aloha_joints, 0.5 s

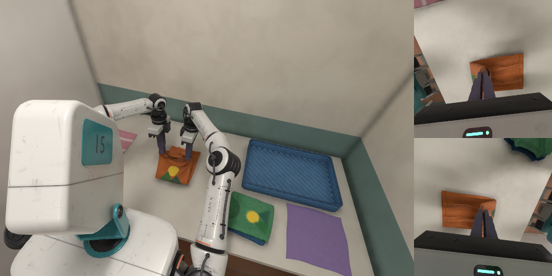R joints 116 0 -125 47 -41 89 125, 549 -41 139, -13 5 -99, -99 -4 13, 5. L joints 117 8 -125 55 -44 87 124, 549 90 139, -12 -5 -99, 99 -2 -12, 4. Torso joints 241. Base. Camera -67 -245 887, 71 14 -69, 25 -96 7
[2.049, 0.140, -2.182, 0.964, -0.762, 1.523, 2.173, 0.03, 2.019, -0.005, -2.188, 0.828, -0.714, 1.552, 2.183, 0.04, 0.241, 0.000, 0.000, 0.000]

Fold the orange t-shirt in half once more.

[1.935, 0.084, -2.165, 0.798, -0.876, 1.432, 2.145, 0.01, 1.901, -0.062, -2.172, 0.650, -0.843, 1.463, 2.159, 0.01, 0.241, 0.000, 0.000, 0.000]
